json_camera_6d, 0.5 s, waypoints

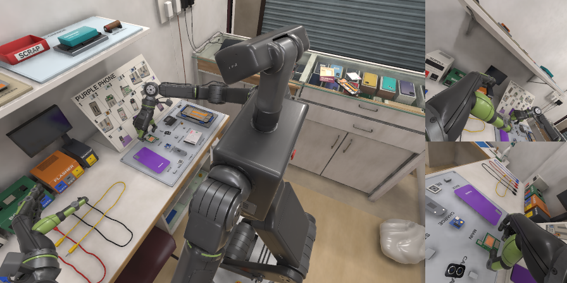R -301 -24 1022, 1 68 73, -46 65 -60, 30, tips 16 16 107, 16 78 108, 6 43 74, -10 40 66, -21 39 60. L -365 129 513, 19 -61 77, 97 22 -7, 96, tips 15 12 123, 21 -106 124, 4 -106 125, -13 -107 122, -28 -104 102. Base. Camera 773, -1 -66 -75
{"right": {"position": [-0.301, -0.024, 1.022], "rotation": [0.888, 0.327, -0.322, -0.459, 0.651, -0.604], "gripper": 0.030, "thumb": [0.016, 0.016, 0.107], "index": [0.016, 0.078, 0.108], "middle": [0.006, 0.043, 0.074], "ring": [-0.010, 0.040, 0.066], "little": [-0.021, 0.039, 0.060]}, "left": {"position": [-0.365, 0.129, 0.513], "rotation": [0.128, -0.763, -0.634, 0.973, 0.220, -0.068], "gripper": 0.096, "thumb": [0.015, 0.012, 0.123], "index": [0.021, -0.106, 0.124], "middle": [0.004, -0.106, 0.125], "ring": [-0.013, -0.107, 0.122], "little": [-0.028, -0.104, 0.102]}, "base": [0.000, 0.000, 0.000]}

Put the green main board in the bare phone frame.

{"right": {"position": [-0.296, -0.007, 1.041], "rotation": [0.880, 0.343, -0.328, -0.474, 0.650, -0.594], "gripper": 0.030, "thumb": [0.016, 0.016, 0.108], "index": [0.016, 0.078, 0.108], "middle": [0.006, 0.043, 0.075], "ring": [-0.010, 0.040, 0.066], "little": [-0.021, 0.039, 0.060]}, "left": {"position": [-0.365, 0.129, 0.513], "rotation": [0.130, -0.763, -0.633, 0.973, 0.221, -0.067], "gripper": 0.096, "thumb": [0.015, 0.012, 0.123], "index": [0.021, -0.106, 0.124], "middle": [0.004, -0.106, 0.125], "ring": [-0.013, -0.107, 0.122], "little": [-0.028, -0.104, 0.102]}, "base": [0.000, 0.000, 0.000]}
